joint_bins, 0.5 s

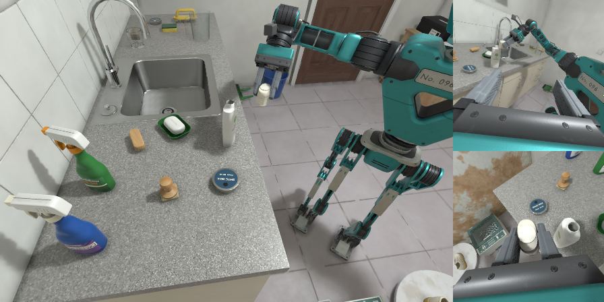R joints 113 101 -86 122 -85 69 7, 410 -402 224, 70 19 -69, 27 -96 0, 34. L joints 46 29 -16 110 -56 79 -30, 372 61 286, -24 -97 -7, -97 23 12, 94. Torso joints 197. Camera 911 -161 587, -54 -39 -75, -60 80 1

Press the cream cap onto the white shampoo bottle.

122 124 126 98 136 123 99 1 128 128 128 128 128 128 128 255 128
